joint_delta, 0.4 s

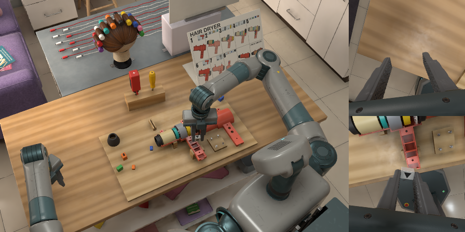R joints 95 24 -81 120 -81 97 -51, 471 -48 195, 0 0 -100, -53 -85 -1, 25. L joints 95 63 -87 83 -89 98 -140, 617 526 181, 0 0 -100, 35 -94 0, 63. Torso joints 655. Base. Camera -149 546 1502, 47 -36 -80, -61 -80 0

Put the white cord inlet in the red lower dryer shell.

R430522452568411466335494 L503499501499501503500500 T497
